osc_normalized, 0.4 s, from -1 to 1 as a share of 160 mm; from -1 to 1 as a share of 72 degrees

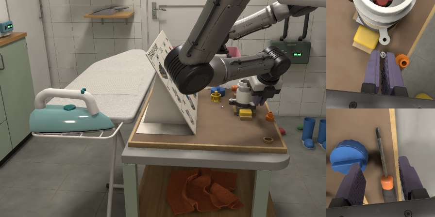R 582 -243 82, 0 0 -100, 70 -72 0, 50. L 277 -101 99, 41 -22 -89, -48 -87 0, 8. Base. Camera -378 854 523, 72 -59 -38, -64 -77 -1

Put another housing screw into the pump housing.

[0.000, 0.000, 0.000, 0.000, 0.000, 0.000, -0.06, 0.075, -0.048, -0.036, -0.039, -0.070, -0.028, 1.00, 0.000, 0.000, 0.000]
